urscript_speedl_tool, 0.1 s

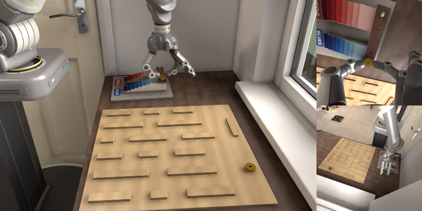R 7 475 1048, 0 100 -1, 96 0 28, 20, tips 0 -23 158, 30 113 167, 0 20 160, -30 115 165. Camera 548, -1 50 87, 100 2 0

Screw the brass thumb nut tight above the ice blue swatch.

speedl(in_tool([0.000, 0.000, 0.000, 0.01, -0.02, 1.96]), a=5)
rq_move(247)
set_thumb([0.000, 0.000, 0.000])
set_index([0.000, -0.038, 0.020])
set_middle([0.000, 0.000, 0.000])
set_ring([0.000, -0.025, 0.008])
